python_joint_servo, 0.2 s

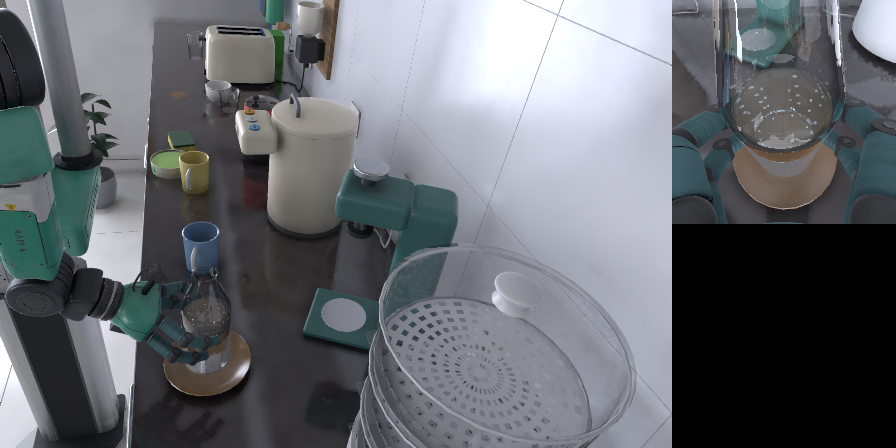R joints -31 49 139 -56 -62 82, 327 371 982, -1 84 -54, 100 1 0, 70, tips 18 -44 147, 18 42 146, -18 42 147, -18 -43 146. Torso joints 906. Camera 901 359 1622, -76 29 -58, 27 96 12
arm.servo_j([-0.534, 0.862, 2.427, -0.977, -1.083, 1.425])
arm.gripper.move(0.070)
arm.move_thumb(0.018, -0.044, 0.147)
arm.move_index(0.018, 0.042, 0.146)
arm.move_middle(-0.018, 0.042, 0.147)
arm.move_ring(-0.018, -0.043, 0.146)
torso.move(0.906)

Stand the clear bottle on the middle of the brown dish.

arm.servo_j([-0.534, 0.908, 2.414, -0.962, -1.102, 1.395])
arm.gripper.move(0.055)
arm.move_thumb(0.018, -0.026, 0.145)
arm.move_index(0.018, 0.014, 0.141)
arm.move_middle(-0.018, 0.014, 0.142)
arm.move_ring(-0.018, -0.014, 0.142)
